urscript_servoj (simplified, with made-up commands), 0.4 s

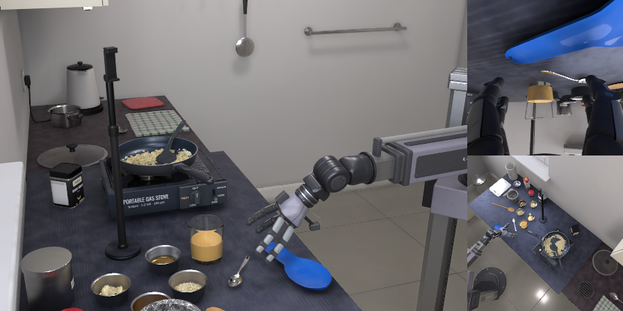R joints 37 4 45 -16 -46 -68, 576 -462 821, 43 -57 -70, 80 60 0, 126, tips 18 -74 147, 18 74 147, -18 74 147, -18 -74 147. Torso joints 662. Camera 1690 116 1532, -80 -47 -36, -51 86 0
servoj([0.6517, 0.004, 0.045, -0.2737, -0.8103, -1.1851])
rq_move(0)
set_thumb([0.018, -0.074, 0.147])
set_index([0.018, 0.074, 0.147])
set_middle([-0.018, 0.074, 0.147])
set_ring([-0.018, -0.074, 0.147])
set_torso([0.662])

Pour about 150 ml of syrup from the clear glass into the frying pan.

servoj([0.6512, 0.004, 0.045, -0.2770, -0.8063, -1.1824])
set_torso([0.651])
